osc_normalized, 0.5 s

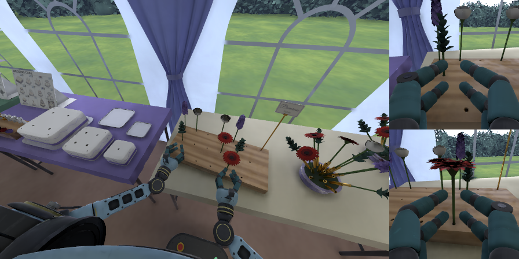R 418 -64 124, 100 -1 -3, -1 -100 -3, 16, tips 19 -16 131, 19 16 131, -19 16 131, -19 -16 131. L 507 204 109, 99 -13 -4, -13 -99 -2, 16, tips 19 16 131, 19 -16 132, -19 -16 132, -19 16 131. Base. Camera 129 20 682, 67 17 -72, 24 -97 0

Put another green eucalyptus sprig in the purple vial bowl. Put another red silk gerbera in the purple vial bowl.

[0.003, 0.003, 0.001, 0.000, 0.000, 0.000, 0.70, 0.000, 0.000, 0.000, 0.000, 0.000, 0.000, 0.000, 0.000, 0.000, 0.000, 0.000, 0.000, 0.229, 0.086, -0.082, -0.002, -0.025, 0.000, 0.70, 0.000, 0.000, 0.000, 0.000, 0.000, 0.000, 0.000, 0.000, 0.000, 0.000, 0.000, 0.000, 0.000, 0.000, 0.000]
